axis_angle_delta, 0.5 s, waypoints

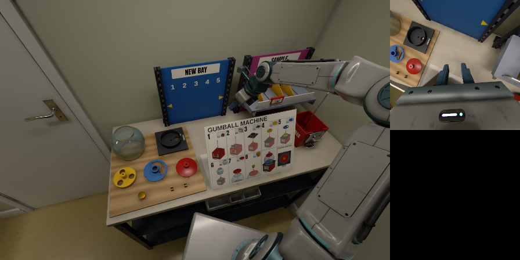R 617 159 256, 19 40 -90, 86 -50 -4, 30. Base. Head 15 49. Camera -1 171 766, 64 18 -75, 27 -96 0

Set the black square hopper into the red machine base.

position: -2.2 17.3 -9.3; rotation: -0.10 -0.02 0.99 14.2
base: 0.0 0.0 0.0
head: -0.1 0.0
